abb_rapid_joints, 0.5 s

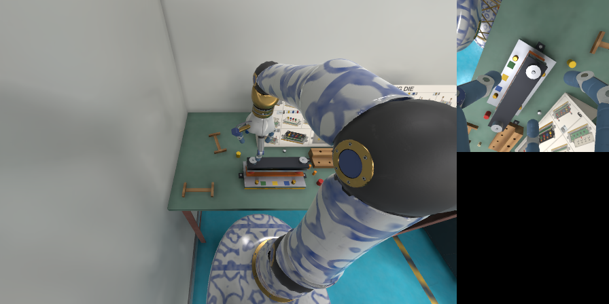R joints 14 1 23 113 -1 66 8, 410 52 217, 0 -1 -100, 100 2 0, 89, tips 0 -53 146, 45 26 147, -45 26 147. Torso joints 520. Base. Camera 15 151 687, 61 0 -79, 0 -100 0
MoveAbsJ [14.1,1.4,23.2,112.5,-1.0,66.3,8.4], vmax, fine, tool0;
g_MoveTo 88.7;
Set_thumb [0.0,-52.8,146.4];
Set_index [45.3,26.1,146.6];
Set_middle [-44.9,26.1,146.7];
Set_torso [519.5];
Set_base [0.0,0.0,0.0];

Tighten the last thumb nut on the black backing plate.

MoveAbsJ [14.1,1.4,23.1,112.2,-1.0,66.8,8.3], vmax, fine, tool0;
g_MoveTo 89.6;
Set_thumb [0.0,-53.2,146.4];
Set_index [45.8,26.5,146.6];
Set_middle [-45.4,26.9,146.5];
Set_base [0.0,0.1,0.0];
